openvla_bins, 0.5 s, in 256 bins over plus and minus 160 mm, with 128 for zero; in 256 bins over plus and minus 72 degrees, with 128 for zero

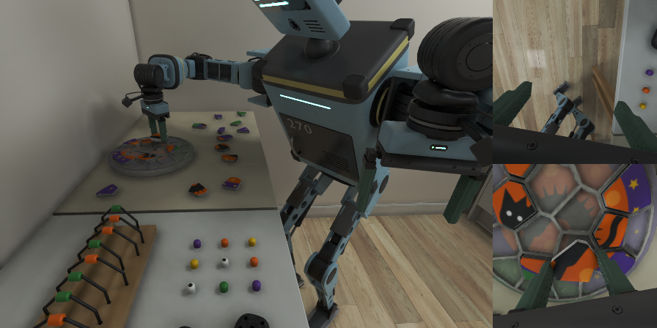R -314 -105 963, -1 87 49, -70 -35 62, 57. L 231 63 388, -1 88 48, -98 -11 18, 110. Base. Camera 439, 1 -88 -48

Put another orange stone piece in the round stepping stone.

133 155 97 128 136 132 109 128 128 128 128 128 128 255 128 128 128
